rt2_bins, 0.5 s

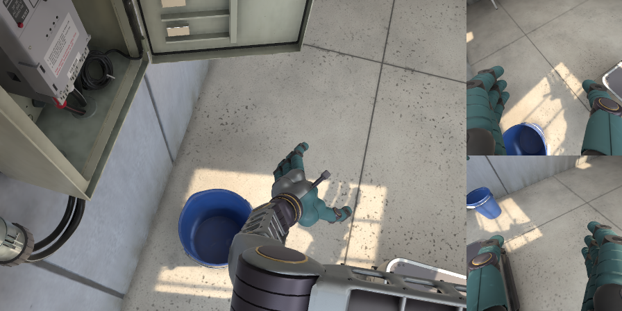R 615 -63 501, 29 76 -58, 89 -44 -13, 202, tips 0 -119 232, 37 116 235, 0 116 235, -37 116 235. L 388 582 573, 64 -34 -69, -56 -83 -10, 194, tips 0 113 232, 37 -110 235, 0 -110 235, -37 -110 235. Camera -97 719 1822, 37 10 -92, 28 -96 1

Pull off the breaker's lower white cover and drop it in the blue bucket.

0 128 128 128 128 128 128 0 128 128 128 128 128 128 128 128 128 128 128 128 110 173 202 124 160 178 54 128 121 128 128 142 128 128 142 128 128 142 128
